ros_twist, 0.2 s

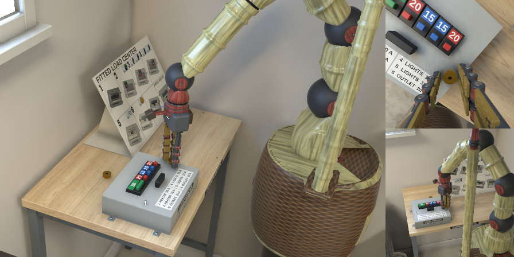R 414 254 95, 0 0 -100, 73 -68 0, 33. Camera -97 1357 975, 32 -78 -53, -90 -43 10

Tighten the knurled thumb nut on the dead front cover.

twist: {linear: {x: 0.002, y: 0.000, z: 0.013}, angular: {x: -0.01, y: 0.01, z: 0.61}}
gripper: {position: 0.033}
